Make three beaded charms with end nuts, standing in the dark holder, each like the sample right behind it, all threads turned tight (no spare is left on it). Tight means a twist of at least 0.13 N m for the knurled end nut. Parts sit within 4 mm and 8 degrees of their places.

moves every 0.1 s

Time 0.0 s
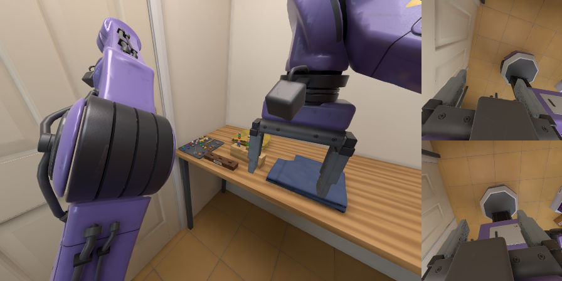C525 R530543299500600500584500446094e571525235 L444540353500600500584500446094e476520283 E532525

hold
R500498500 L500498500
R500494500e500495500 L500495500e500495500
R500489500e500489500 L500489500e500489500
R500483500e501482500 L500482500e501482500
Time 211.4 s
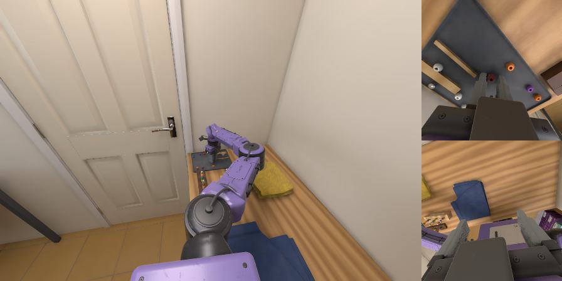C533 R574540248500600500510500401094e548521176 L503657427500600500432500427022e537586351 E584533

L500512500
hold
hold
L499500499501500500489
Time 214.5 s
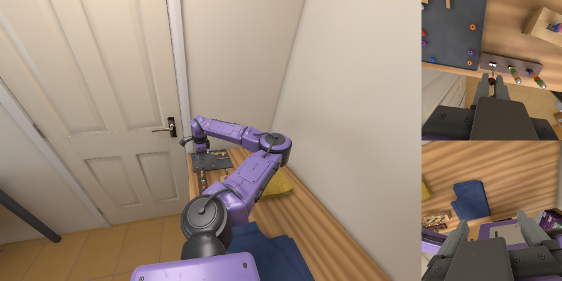C533 R574540248500600500510500401094e548522176 L486631395500600500520500402014e549570340 E584533

hold
hold
hold
L500505500
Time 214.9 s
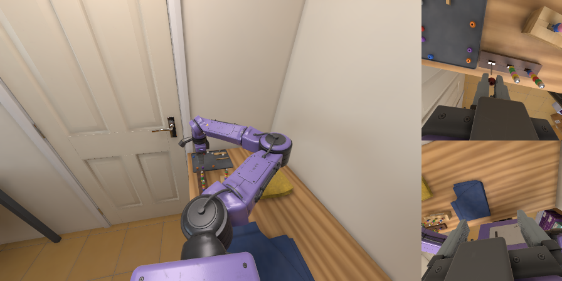C533 R574540248500600500510500401094e548522176 L486631394500600500522500402014e549569340 E584533

L500511500
L500515500
L500516500
L500519500
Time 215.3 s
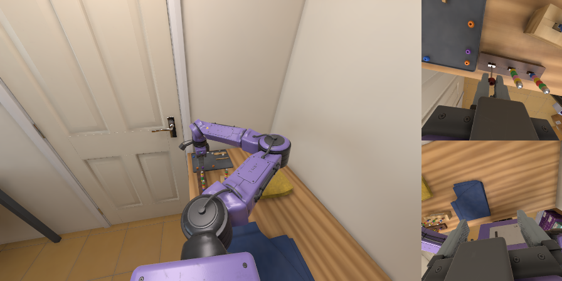C533 R574540248500600500510500401094e548522176 L486635394500600500522500402014e549571340 E584533

L500524500e501514502
L500533500
L500538500
L500534500
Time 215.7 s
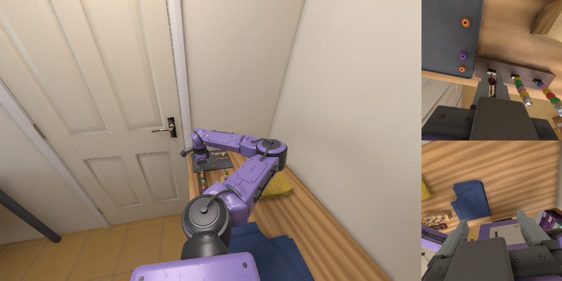C533 R574541248500600500510500401094e549522176 L486648394500600500521500402014e549576341 E584533

L500524499
L500512499
hold
hold
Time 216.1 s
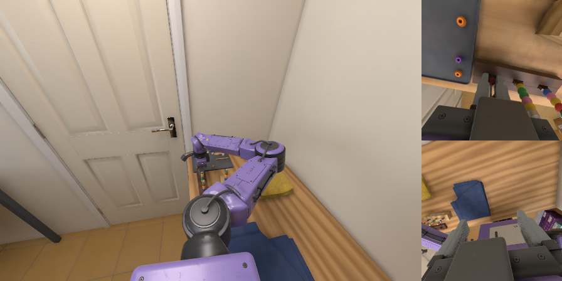C533 R574541248500600500510500401094e549522176 L486652394500600500522500402014e549578342 E584533

hold
hold
L500500500500500500510
L500500500500500500507
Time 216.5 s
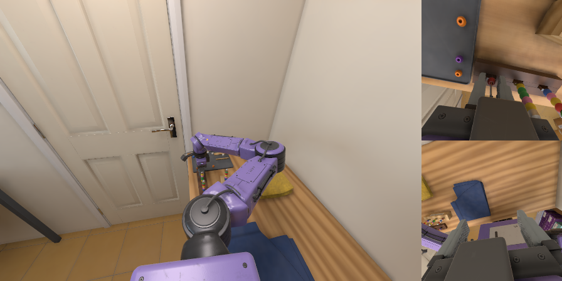C533 R574541248500600500510500401094e549522176 L486652394500600500522500402024e549578342 E584533

hold
hold
L500496500500499500500
L500489500500497499500
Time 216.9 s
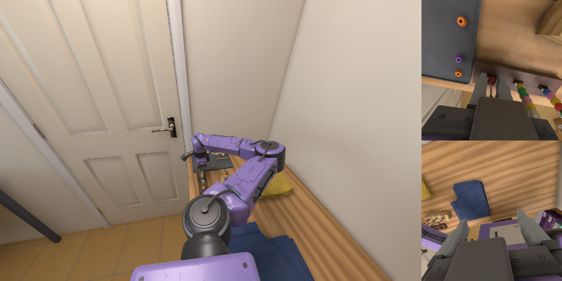C533 R574541248500600500510500401094e549522176 L486652394500600500522500402021e549578342 E584533

L500476500500493498500e498488500
L501460500501487496500e498478498
L502450503502483495500e496472498
L503446509503479494500e493468499
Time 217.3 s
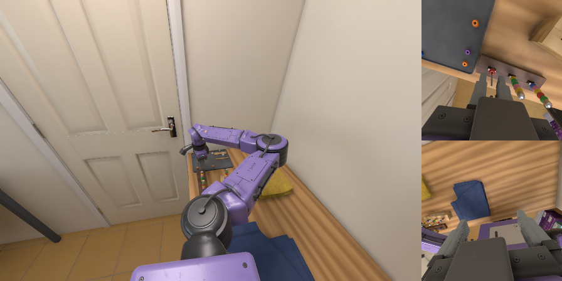C533 R574540248500600500510500401094e548522176 L486638395504600502537500407021e548571341 E584533

L504454523503478494500e487472504
L507466541503477494500e480478511
L508474553503478494500e475482515
L509472557504478494500e474485515
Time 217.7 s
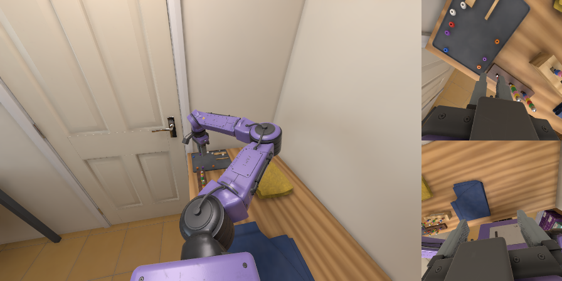C533 R574540248500600500510500401094e548522176 L489625409510599508561500421021e542563344 E584533

L508472554505478494500e475488514
L508479549506477495500e479493512
L507495544506477495500e483501512
L507513541506477496500e488510511
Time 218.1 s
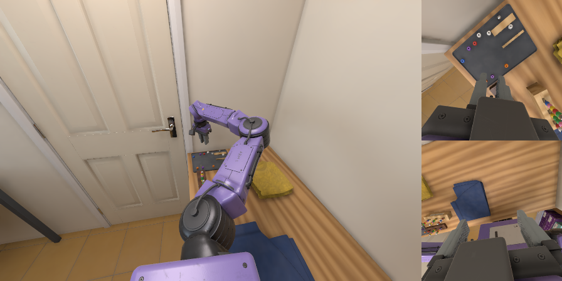C533 R574540248500600500510500401094e548522177 L491619426513598517580500440021e534560349 E584533

L506530539507477496500e492520512
L505545537507477496500
L504554535507477497500
L504558534508478497500
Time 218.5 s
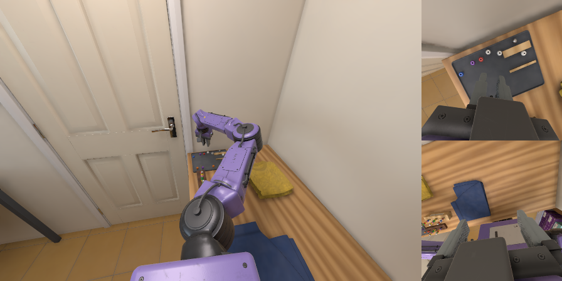C533 R574540248500600500510500401094e548522176 L493635439511596527594500465021e531567353 E584533

L504553534508479498500
L503544534507481499500e488532511
L503531531505484499500
L502519525504489500500
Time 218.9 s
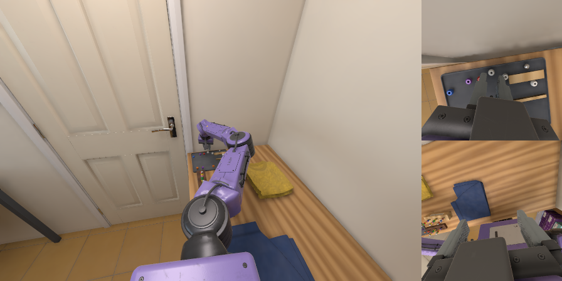C533 R574540248500600500510500401094e548522176 L494649450505594535599500486021e527578356 E584533

L502510516503493500500
L501504508
hold
hold
hold
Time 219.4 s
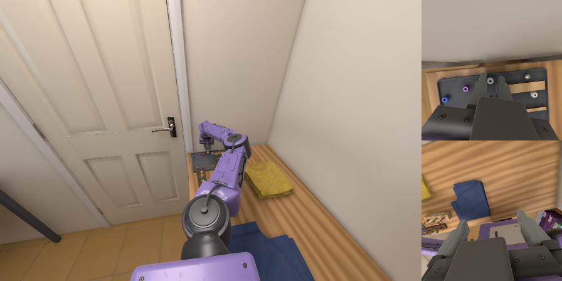C533 R574540248500600500510500401094e548522176 L494651453504593537600500490021e525580358 E584533

L500504500
L500508500
L500514500
L501518500
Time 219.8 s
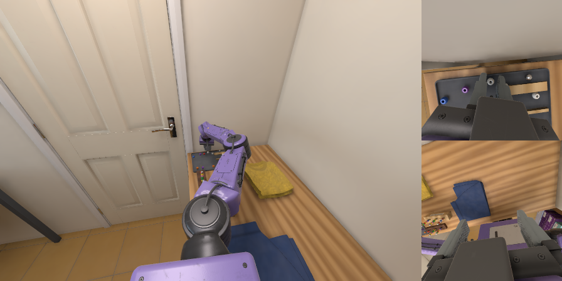C533 R574540248500600500510500401094e548522176 L494653453504593537600500490021e524581358 E584533

L501517500
L501513500
hold
hold
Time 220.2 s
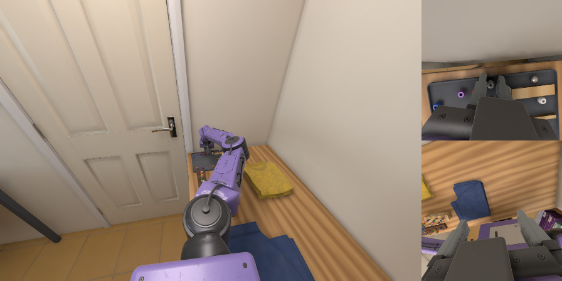C533 R574540248500600500510500401094e548522176 L495658453504593537600500490021e523584358 E584533

L500500499
L500500499500500500490
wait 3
L500500500500500500496
hold
hold
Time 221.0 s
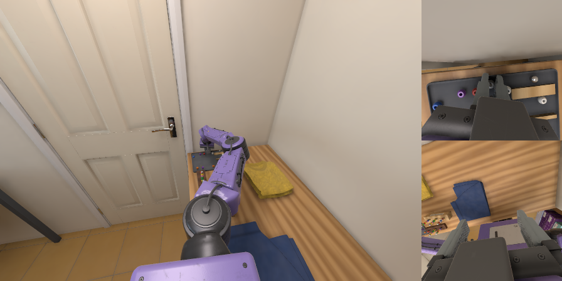C533 R574540248500600500510500401094e548522176 L495658453504593537600500490014e523584358 E584533

L500494500
L500486499500501500500
L499474492500504500500e511488496
L498465482500508500500
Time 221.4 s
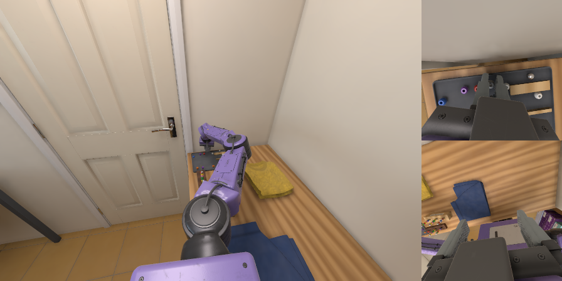C533 R574540248500600500510500401094e548522176 L495653452505593537599500487014e525582358 E584533

L497464469500513500500
L495468459500518500500
L494473452500521500500
L493476449500523500500e518474485
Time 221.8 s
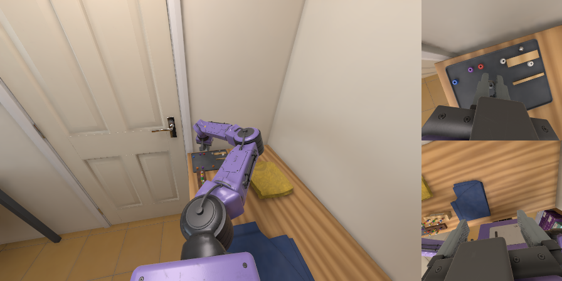C533 R574540248500600500510500401094e548522176 L493642438512593536594501467014e533572353 E584533

L494476449499523500500e515478486
L494476448499523500500
L494477448499523500500
L494478448499523500500
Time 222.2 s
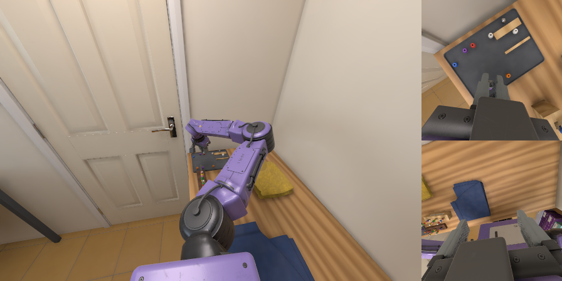C533 R574540248500600500510500401094e548522176 L491634420521593531582501443014e538563348 E584533

L493482448499523500500e506483489
L493487448499522500500e505487491
L494493451499520500500e504492493
L495497457499518500500e503494495
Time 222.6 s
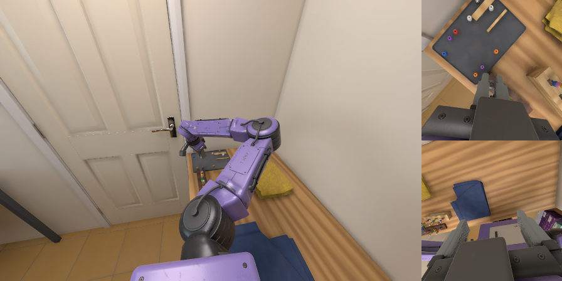C533 R574540248500600500510500401094e548522176 L488629403528593525565501424014e540558344 E584533

L497500468499513499500e502497497
L497501479499509499500
L498501489
L499501495500502500500
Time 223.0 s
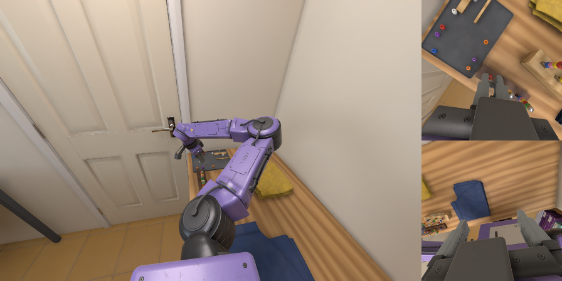C533 R574540248500600500510500401094e548522176 L487629396531593521557500418014e540557343 E584533

L500500498
hold
hold
L500505500
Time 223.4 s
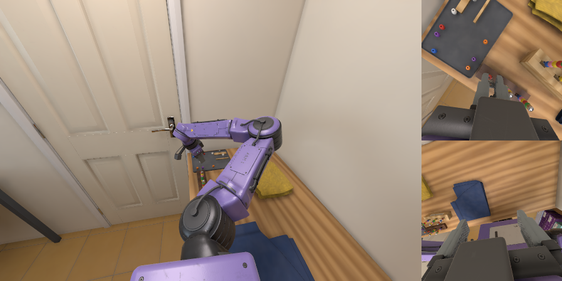C533 R574540248500600500510500401094e548522176 L487629395531593521557500418014e541557343 E584533

L500510500
L500514500
L500514500
L500517500
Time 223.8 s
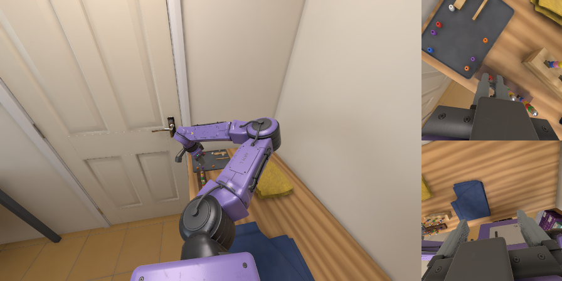C533 R574540248500600500510500401094e548522176 L487634395531593521556500417014e540559344 E584533

L500520500
L500527500
L500531500e498515507
L500528500
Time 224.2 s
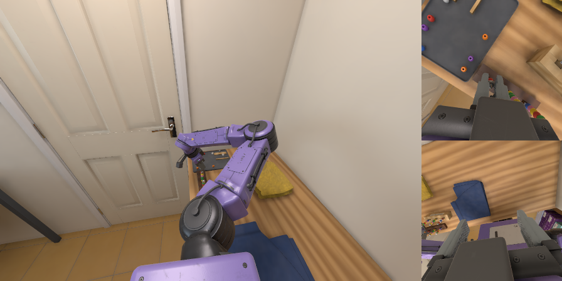C533 R574540248500600500510500401094e548521176 L488643396531593521556500417014e539562346 E584533

L500520499
L500510499
L500504499
hold
